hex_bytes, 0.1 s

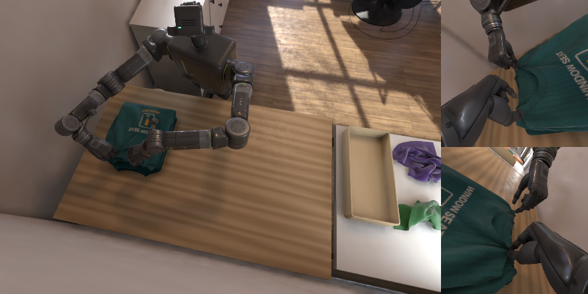R -505 964 390, 6 100 -3, 86 -6 -50, 0, tips 15 38 126, 17 52 126, 6 45 63, -10 43 56, -22 42 51. L -362 943 363, -5 100 0, 100 5 6, 17, tips 15 -25 124, 15 -69 125, 6 -44 75, -10 -41 66, -21 -39 59. Base. Camera 1070, -1 92 40, 100 1 0

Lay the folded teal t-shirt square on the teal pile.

800800800800800800FFF8008008008008008008008008008008008008008008007EB807836800800800D3C800800800800800800800800800800800800800800800800800800
